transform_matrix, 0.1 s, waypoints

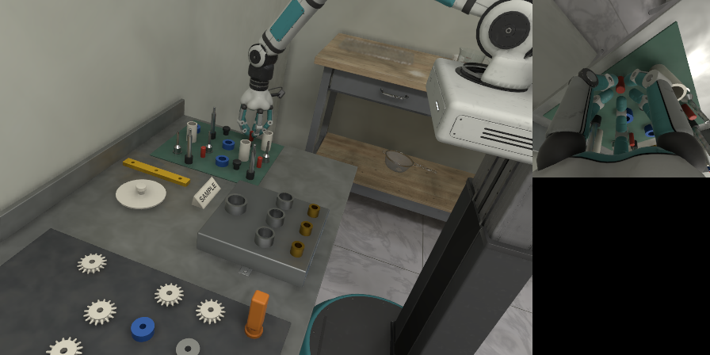R 617 -230 44, 0 0 -100, 4 100 0, 27, tips 0 -22 146, 20 -7 146, 12 17 146, -12 17 147, -20 -7 146. Base. Camera 329 923 638, 15 -82 -54, -95 -27 15
matrix: -0.999 0.036 -0.003 0.617 0.036 0.999 0.003 -0.230 0.004 0.003 -1.000 0.044; gripper: 0.027; thumb: 0.000 -0.022 0.146; index: 0.020 -0.007 0.146; middle: 0.012 0.017 0.146; ring: -0.012 0.017 0.147; little: -0.020 -0.007 0.146
base: 0.000 0.000 0.000

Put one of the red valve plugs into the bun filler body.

matrix: -1.000 0.027 -0.001 0.617 0.027 1.000 0.002 -0.231 0.001 0.002 -1.000 0.041; thumb: 0.000 -0.022 0.147; index: 0.021 -0.007 0.147; middle: 0.013 0.018 0.147; ring: -0.012 0.018 0.147; little: -0.020 -0.007 0.147
base: 0.000 0.001 0.000
